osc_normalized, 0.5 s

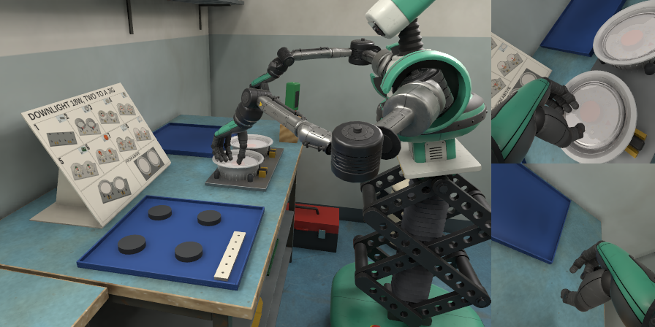R 595 -336 902, 1 -1 -100, 98 -18 1, 18, tips 15 23 124, 15 70 126, 6 44 75, -10 40 66, -21 39 59. L 559 177 846, -1 0 -100, -87 50 1, 27, tips 16 -27 123, 21 -67 125, 4 -69 125, -12 -72 122, -28 -74 109. Base. Camera 279 1168 1229, 22 -91 -36, -97 -24 0

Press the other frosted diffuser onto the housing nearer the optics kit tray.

[0.000, 0.000, 0.000, 0.000, 0.000, 0.000, 0.62, 0.000, 0.000, 0.000, 0.000, 0.000, 0.000, 0.000, 0.000, 0.000, 0.000, 0.000, 0.000, 0.000, 0.000, 0.000, 0.016, 0.068, -0.001, 0.000, 0.000, 0.000, 0.28, -0.008, 0.054, 0.014, 0.000, -0.037, 0.007, 0.000, -0.015, 0.008, 0.000, 0.000, 0.000, 0.000, 0.000, 0.000, 0.000, 0.000, 0.000]
